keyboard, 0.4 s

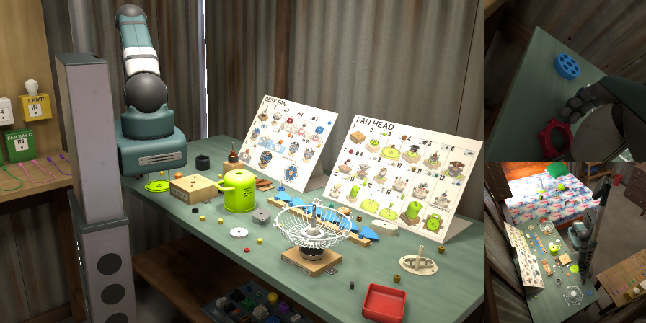R -410 600 1570, 0 100 1, -31 -1 95, 62, tips 15 8 124, 21 85 125, 4 86 125. Base. Camera 615, 0 33 94, 100 0 0

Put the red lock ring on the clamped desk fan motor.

> d1 r2 s1 x12 thumb 0 6 0 index 0 -7 0 middle 0 -8 0
